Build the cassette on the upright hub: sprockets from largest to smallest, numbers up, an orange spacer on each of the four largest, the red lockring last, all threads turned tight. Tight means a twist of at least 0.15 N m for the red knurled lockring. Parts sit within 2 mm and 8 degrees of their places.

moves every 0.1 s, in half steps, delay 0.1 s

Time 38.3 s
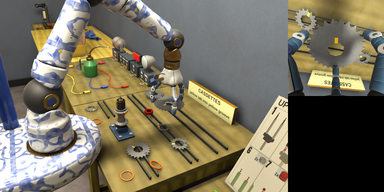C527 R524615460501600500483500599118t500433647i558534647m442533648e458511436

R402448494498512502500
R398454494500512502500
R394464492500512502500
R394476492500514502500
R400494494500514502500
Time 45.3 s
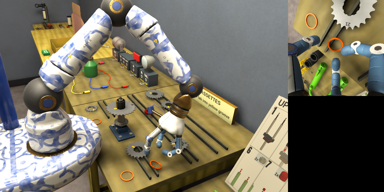C527 R515639409461590481579543544029t500461646i512507624m488507624e480526437

R497514494t500478502
Rt500484502i520512512
R500500500t500493500
Rt500494500
Rt500492500
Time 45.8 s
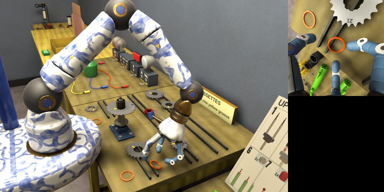C527 R515641408461590481579543543064t500445647i528516634m472516633e483529438

hold
Rt500500499
Rt500505500
Rt500508500
Rt500509500
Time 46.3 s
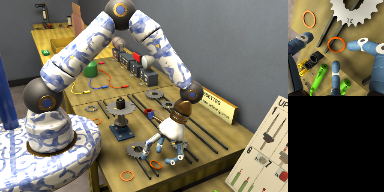C527 R515641408462590480579543543066t500442646i529516634m471516634e483529438

Rt500508500
hold
R498504500500500498500t500503500
R496514496503500494500t500501500
R495522491503500492500t500498500
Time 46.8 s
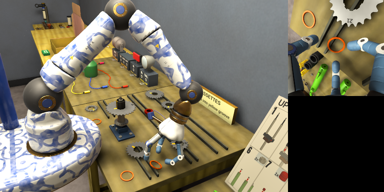C527 R515642408462591481580542543060t500452646i529516634m471516634e483529438

R493528491503500492500t500496500
R493530493501500494500t500496500
R492524495500500496500t500493501i493496498m507496498
R494516495t500506500i485491492m516491492
R496508498t500512500i483490491m517490491
